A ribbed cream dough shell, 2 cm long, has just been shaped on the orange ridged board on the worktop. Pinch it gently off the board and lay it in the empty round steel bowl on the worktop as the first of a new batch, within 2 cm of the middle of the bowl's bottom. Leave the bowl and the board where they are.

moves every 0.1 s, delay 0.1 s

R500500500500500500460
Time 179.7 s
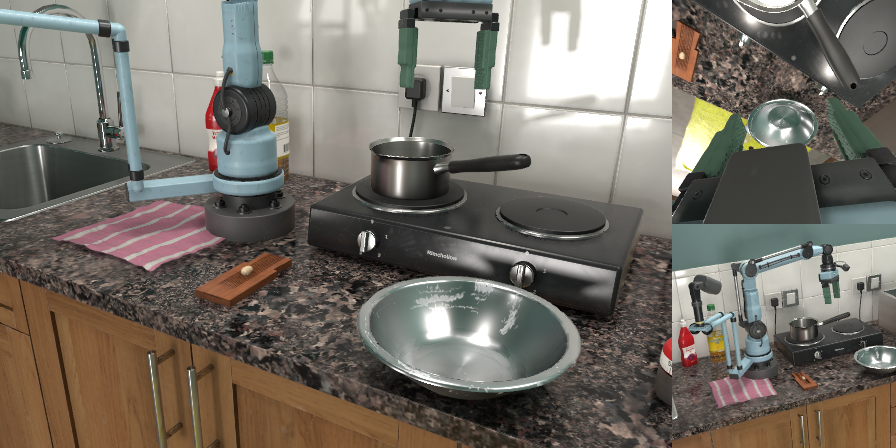C521 R533534454498599488598505520094

R498500500500501500460
R495501500500504499460
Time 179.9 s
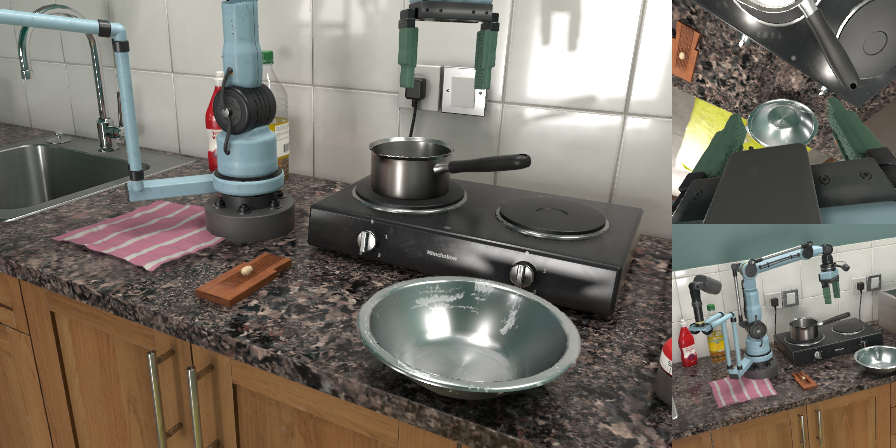C521 R533534454498599488598505520094

R490502499499507497500
R486503498499511496460
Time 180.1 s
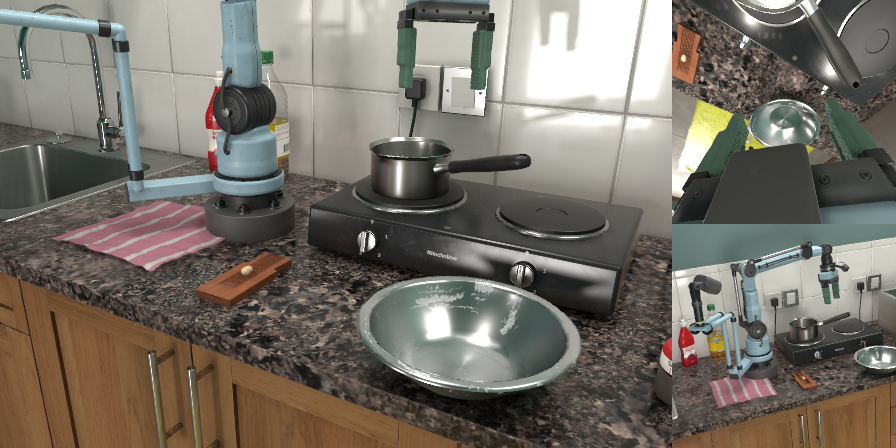C521 R532534454498599488599504516082

R482504498499514496463
R479505498499517495500
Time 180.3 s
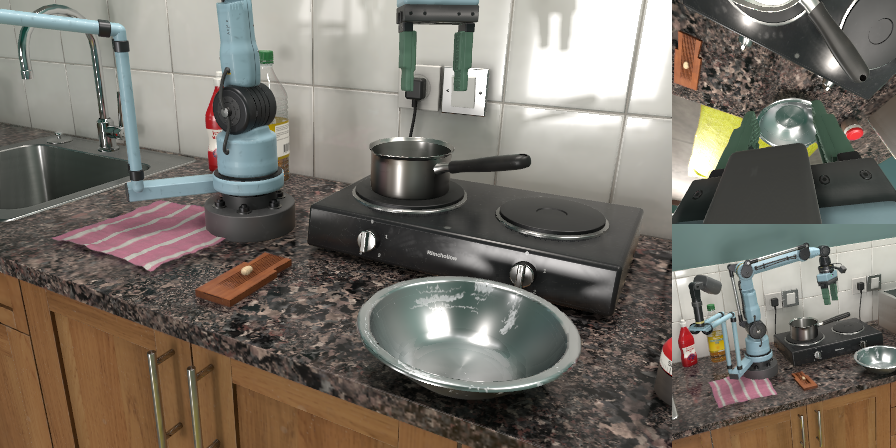C521 R529535453500599487600501508054

R477507498499518494500
R477507498500518494500
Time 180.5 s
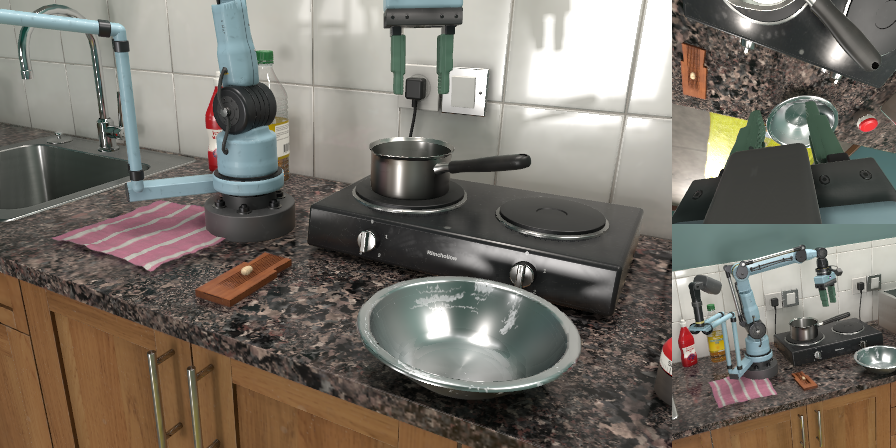C521 R524536453502599486600497495040

R477508499500518494500
R477508499500518494500
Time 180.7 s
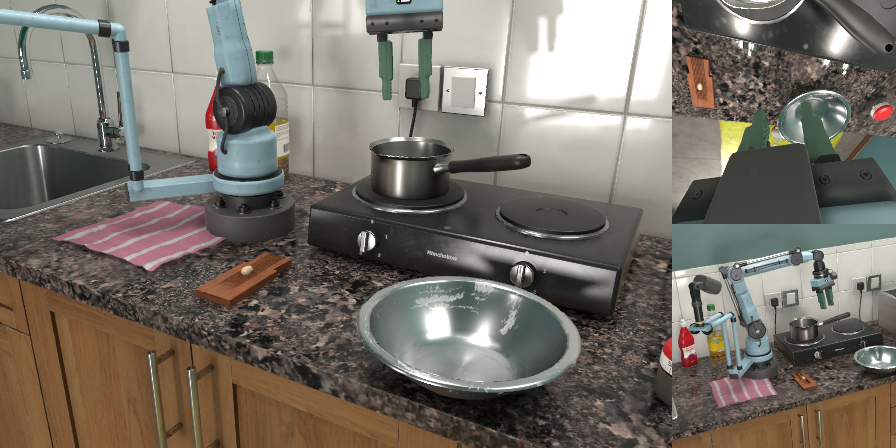C521 R520537453505599486598492483038

R477508498500518494500
R478509497501518494500
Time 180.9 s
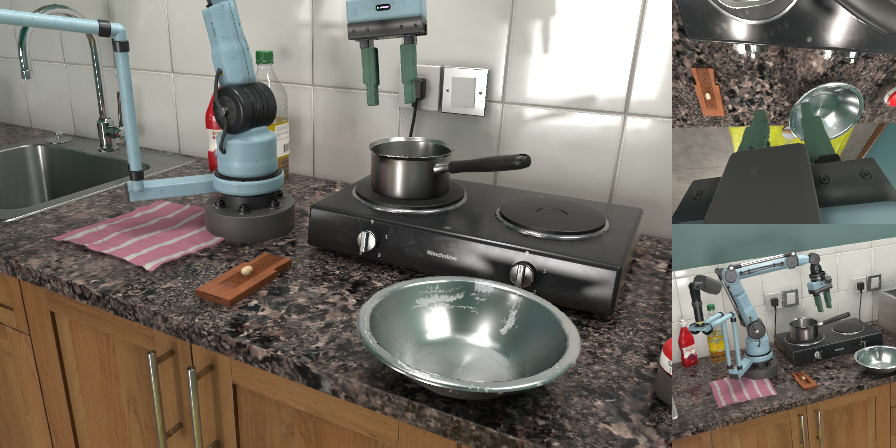C521 R515539453508599485595488470038

R478510498501518494500
R478510498501518494500
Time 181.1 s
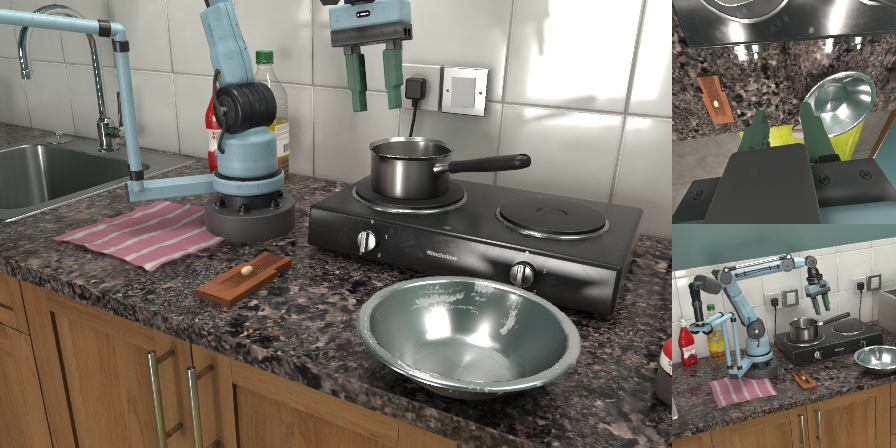C521 R510541452510598484589484458038

R479510498501518493500
R479511498501518493500
